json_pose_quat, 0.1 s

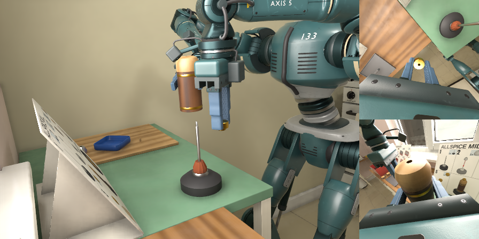R 564 39 1134, 76 60 -27, 62 -79 -1, 56. L 609 218 1085, 0 -1 -100, -88 -47 0, 26. Base. Camera 966 655 1247, -50 -83 -26, -84 53 -9
{"right": {"position": [0.564, 0.039, 1.134], "rotation": [0.202, -0.753, -0.257, -0.571], "gripper": 0.056}, "left": {"position": [0.609, 0.218, 1.085], "rotation": [0.004, 0.857, -0.515, 0.002], "gripper": 0.026}, "base": [0.000, 0.000, 0.000]}

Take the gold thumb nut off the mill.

{"right": {"position": [0.576, 0.005, 1.128], "rotation": [0.184, -0.761, -0.234, -0.576], "gripper": 0.040}, "left": {"position": [0.609, 0.217, 1.085], "rotation": [0.003, 0.857, -0.515, 0.002], "gripper": 0.012}}
